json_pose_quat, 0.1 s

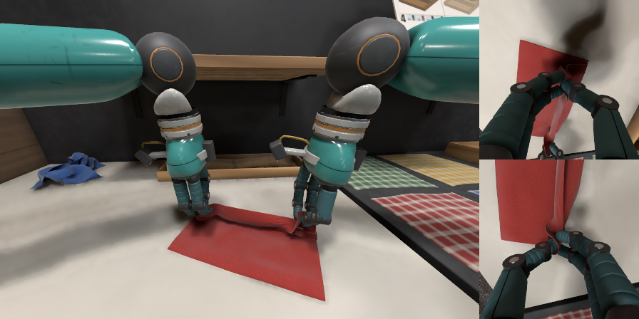R 414 -144 52, 9 7 -99, 98 -18 7, 0, tips 0 -8 145, 12 4 147, -12 2 146. L 455 42 49, 6 -9 -99, 98 -16 8, 0, tips 0 11 145, 12 0 146, -12 -1 146. Base. Head -5 22. Camera 200 -8 250, 92 -8 -38, -9 -100 0
{"right": {"position": [0.414, -0.144, 0.052], "rotation": [0.000, 0.765, 0.642, 0.057], "gripper": 0.000, "thumb": [0.000, -0.008, 0.145], "index": [0.012, 0.004, 0.147], "middle": [-0.012, 0.002, 0.146]}, "left": {"position": [0.455, 0.042, 0.049], "rotation": [0.056, 0.762, 0.645, -0.006], "gripper": 0.000, "thumb": [0.000, 0.011, 0.145], "index": [0.012, 0.000, 0.146], "middle": [-0.012, -0.001, 0.146]}, "base": [0.000, 0.000, 0.000], "head": [-0.088, 0.386]}

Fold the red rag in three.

{"right": {"position": [0.408, -0.141, 0.053], "rotation": [-0.019, 0.790, 0.611, 0.042], "thumb": [0.000, 0.018, 0.130], "index": [0.012, -0.017, 0.136], "middle": [-0.012, -0.017, 0.135]}, "left": {"position": [0.455, 0.043, 0.049], "rotation": [0.034, 0.789, 0.613, -0.024], "thumb": [0.000, -0.013, 0.132], "index": [0.012, 0.018, 0.136], "middle": [-0.012, 0.018, 0.136]}}
